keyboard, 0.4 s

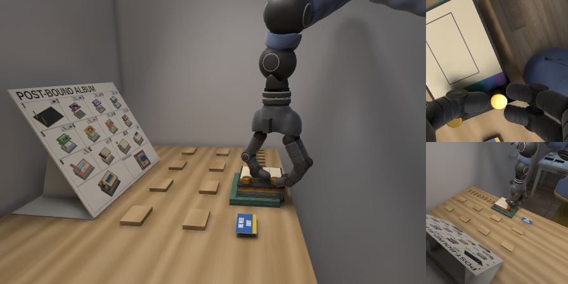R 138 245 627, 1 100 -1, 80 -1 -59, 19, tips 0 -22 159, 15 20 160, -15 20 160. Base. Camera 295, 0 23 97, 100 1 0

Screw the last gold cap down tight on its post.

> s3 q41 x1
